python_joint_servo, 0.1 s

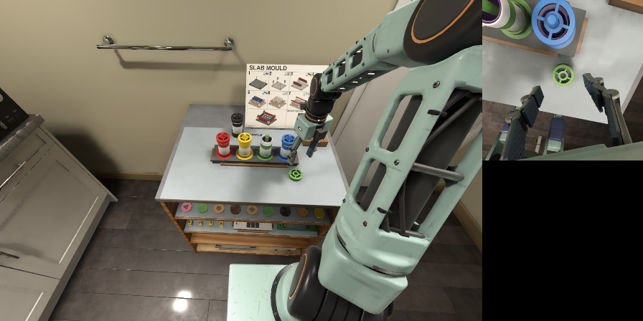R joints 28 27 21 110 -13 45 -26, 479 -80 132, 0 0 -100, 45 -89 0, 75. Torso joints 394. Base. Camera -3 136 685, 64 1 -77, 2 -100 0
arm.servo_j([0.483, 0.474, 0.375, 1.919, -0.232, 0.792, -0.447])
arm.gripper.move(0.075)
torso.move(0.394)
base.move(0.000, 0.000, 0.000)

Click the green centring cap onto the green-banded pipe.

arm.servo_j([0.470, 0.524, 0.347, 1.956, -0.260, 0.705, -0.423])
